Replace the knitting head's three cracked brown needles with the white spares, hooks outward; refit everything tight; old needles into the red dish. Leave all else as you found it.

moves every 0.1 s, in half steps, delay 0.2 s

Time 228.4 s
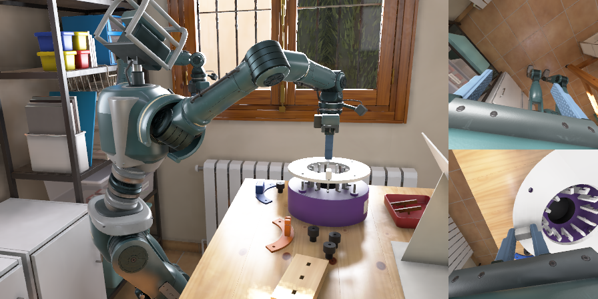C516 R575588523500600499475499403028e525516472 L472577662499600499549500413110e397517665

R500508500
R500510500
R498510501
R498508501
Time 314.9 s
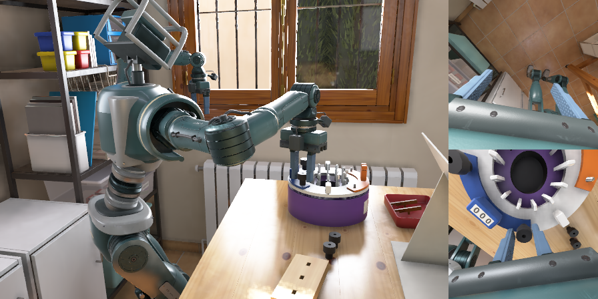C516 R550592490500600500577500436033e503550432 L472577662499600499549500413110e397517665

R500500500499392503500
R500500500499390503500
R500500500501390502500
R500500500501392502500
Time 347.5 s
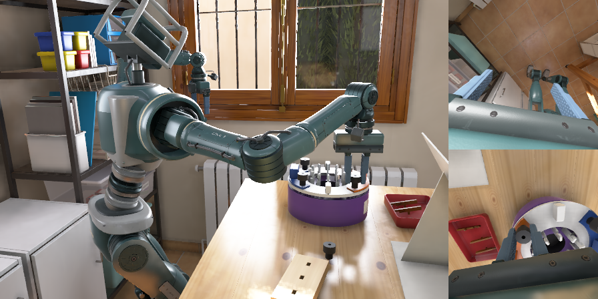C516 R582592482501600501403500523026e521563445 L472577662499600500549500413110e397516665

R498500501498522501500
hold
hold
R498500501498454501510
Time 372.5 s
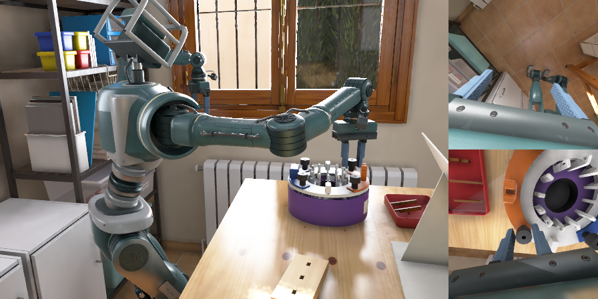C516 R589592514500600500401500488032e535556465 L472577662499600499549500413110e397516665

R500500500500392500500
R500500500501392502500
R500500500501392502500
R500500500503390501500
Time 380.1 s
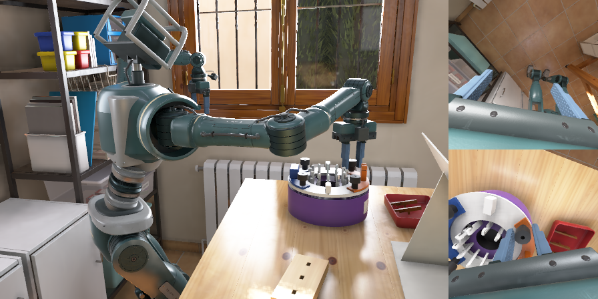C516 R589592514500600500596500528033e535555465 L472577662499600500549500413110e397516664

R500500500503390501500
R500500500503390501500
R500500500501392502500
R500500500501392502500
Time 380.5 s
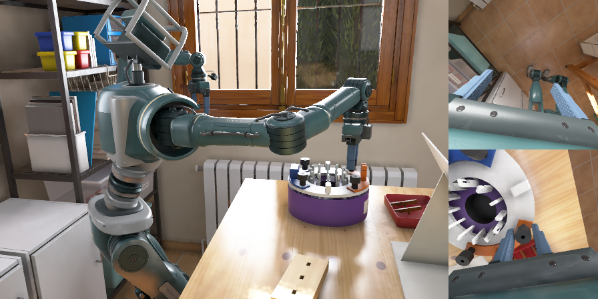C516 R589592514500600500535500594033e535555464 L472577662499600499549500413110e397516664

R500500500501406502488
R500500500500484500500
R500502500499566498500
R502502499499602498500
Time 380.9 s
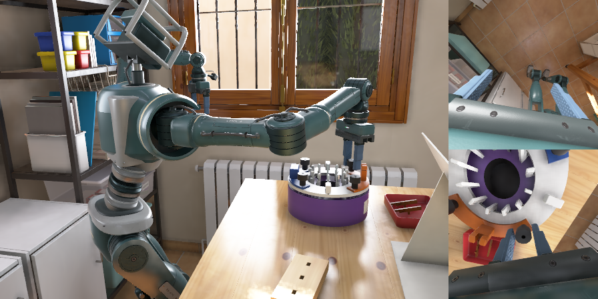C516 R589592514500600500459500591032e535555464 L472577662499600499549500413110e397516664

R502502499497608499500e501494502
R502502499497610499492 Le499506503
R502500499496610498500
R502500499496608498500
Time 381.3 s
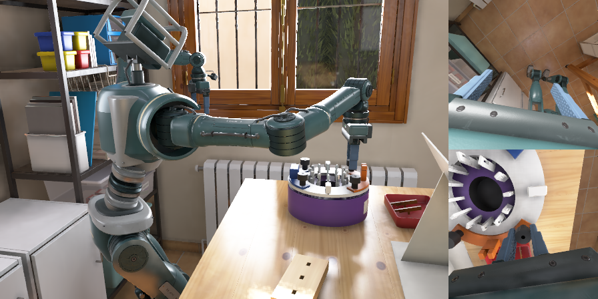C516 R589592514500600501510499599026e535555464 L472577662500600499549500413110e397515664

R502502499497608499500
R502500499497608499500e501494502
R502500499496608500500
R502500499496608500500
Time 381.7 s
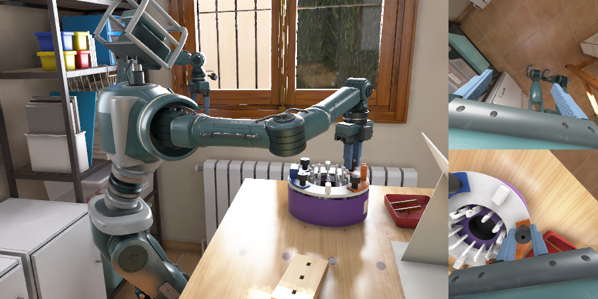C516 R589592514500600501586499551026e535555464 L472577662499600499549500413110e397516665

R502500499496610500500
R502500499496610500500
R502502499497608499500
R502500499497608499500
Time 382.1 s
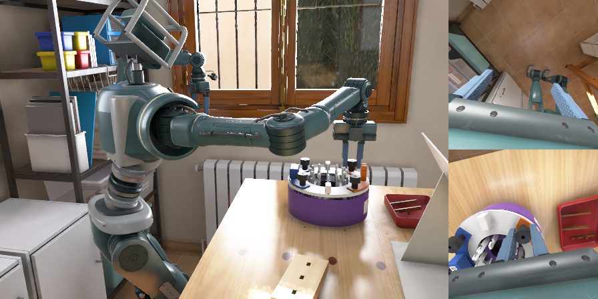C516 R589592514500600501598500482026e535555464 L472577662499600499549500413110e397516665

R502500499497608499500e502494503
R502500499497608499500
R502500499496610498500
R502500499496610498500
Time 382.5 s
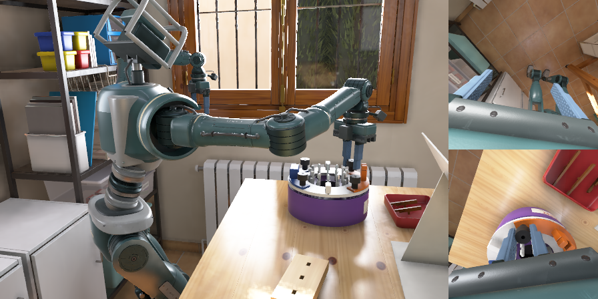C516 R589592514499600501544501410026e535555464 L472577662499600499549500413110e397516665

R502500499496608498500
R502500499494608499500
R502500499496608500500
R502500499496608500500
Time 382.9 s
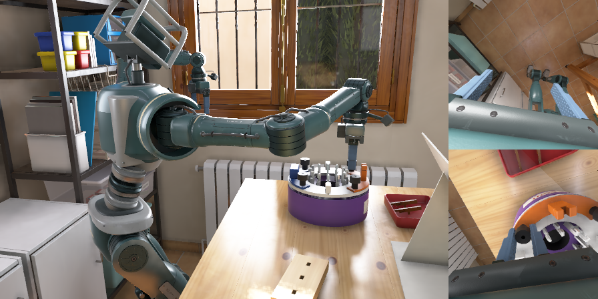C516 R589592514500600501473501404026e535555464 L472577662499600499549500413110e397516665

R502500499496610500500e498494501
R502500499496610500500
R502500499496608500500
R502500499496608500500
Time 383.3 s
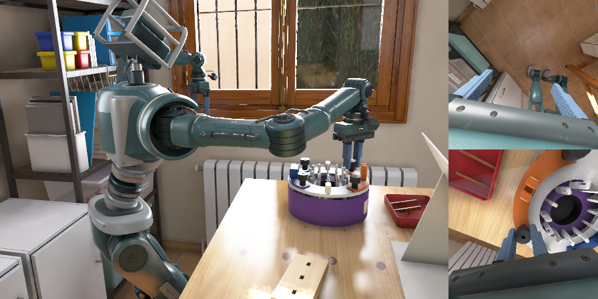C516 R589592514500600501411501454026e535555464 L472577662499600499549500413110e397516665

R502500499497602499500
R502500499497564499500
hold
hold
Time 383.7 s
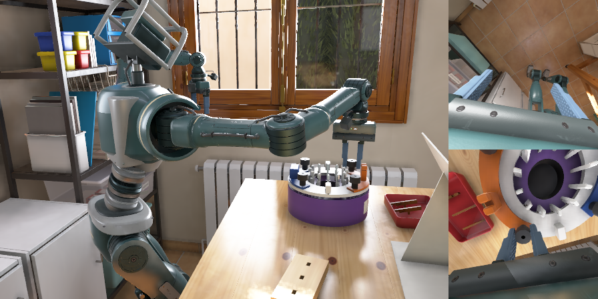C516 R589592514500600501409500542026e535555464 L472577662500600500549500413110e397517665

hold
R502500499500454500510
R502500499500408500507
R500500500501392502500
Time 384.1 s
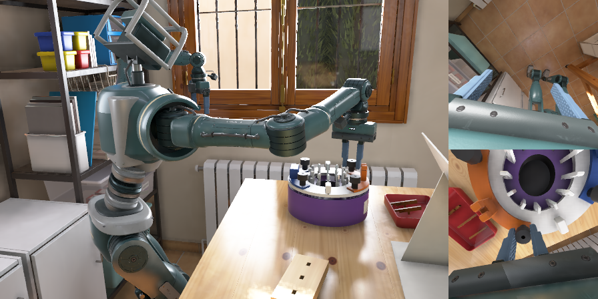C516 R589592514500600500414500550026e535556464 L472577662499600500549500413110e397517665

R498500501501390502500
R500500500501390502500
R500500500500392500500e500494500
R500500500500392500500
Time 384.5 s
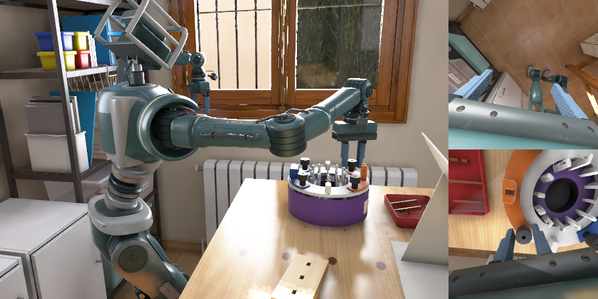C516 R589592514500600500403500478033e535556464 L472577662499600499549500413110e397517665

R500500500503392501500
R500502500501392502500
R500500500501392502500
R500500500501390502500
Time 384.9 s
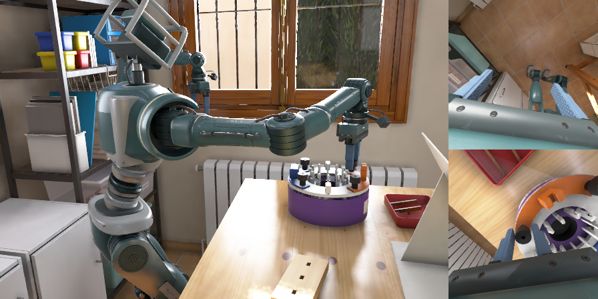C516 R589592514500600500450500413033e535555464 L472577662499600499549500413110e397516665

R500500500503392501500
R500500500503392501500
R500500500501392502500
R500500500501392502500e501494502
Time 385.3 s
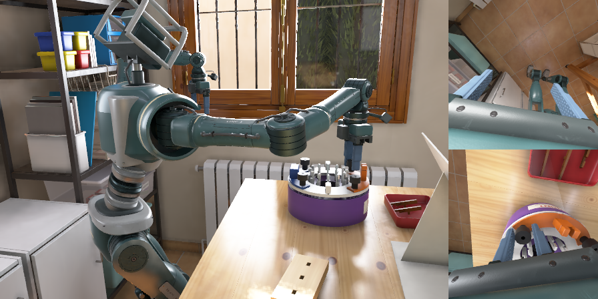C516 R589592514500600500530500405033e535556465 L472577662499600499549500413110e397516665

R500500500503392501500
R502498499503392501500
R500500500501390502500
R500500500500390500500
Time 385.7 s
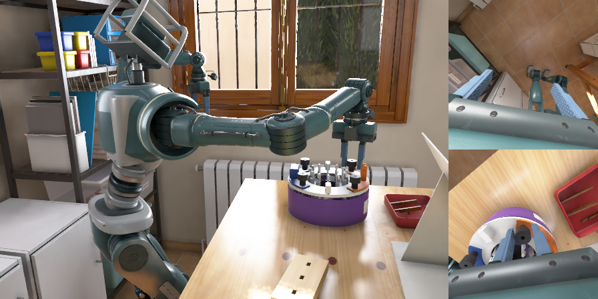C516 R589592514500600500590500457033e535555464 L472577662499600499549500413110e397516665

R500500500500392500500
R500500500501392502500
R500500500501392502500
R500500500501392502500
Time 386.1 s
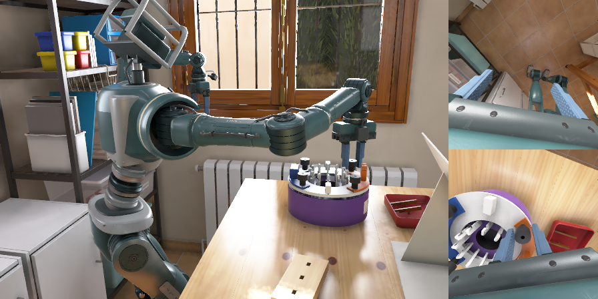C516 R589592514500600500593500538033e535555464 L472577662499600499549500413110e397516665

R500500500501392502500e500496500
R500500500501392502500
R500500500503392501500
R500500500501392502500
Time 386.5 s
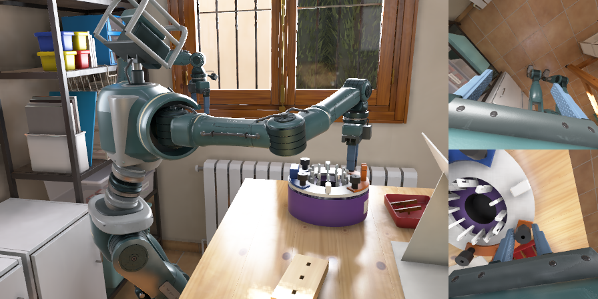C516 R589592514500600500535500594033e535555464 L472577662500600499549500413110e397516665

R500500500501406502488
R500500500500482500500
R500500500500564500500
R500500500497602499500e497494499
